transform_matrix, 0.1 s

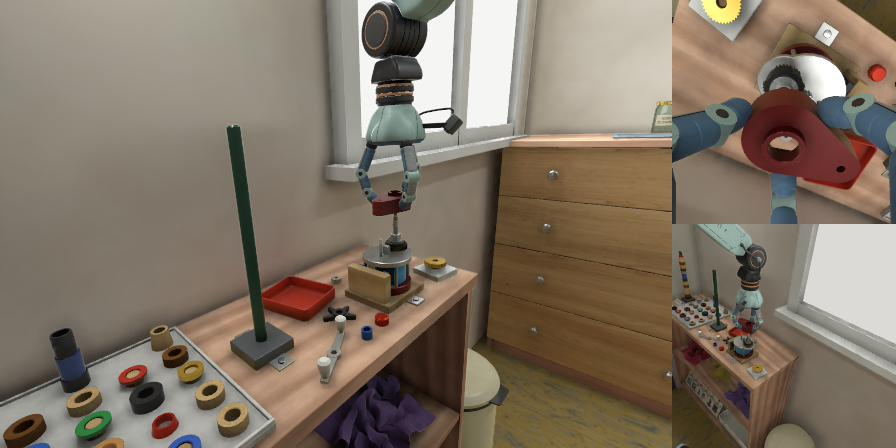R 420 -233 167, -1 0 -100, 38 93 0, 47, tips 0 -31 146, 28 16 146, -28 16 146. Base. Camera 302 323 289, 37 -89 -28, -93 -37 -5
matrix: -0.925 0.380 -0.005 0.420 0.380 0.925 0.000 -0.233 0.005 -0.002 -1.000 0.167; gripper: 0.047; thumb: 0.000 -0.031 0.146; index: 0.028 0.016 0.146; middle: -0.028 0.016 0.146
base: 0.000 0.000 0.000

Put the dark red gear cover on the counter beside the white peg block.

matrix: -0.909 0.417 -0.005 0.421 0.417 0.909 -0.001 -0.249 0.004 -0.003 -1.000 0.176; gripper: 0.033; thumb: 0.000 -0.020 0.143; index: 0.014 0.008 0.141; middle: -0.013 0.009 0.141
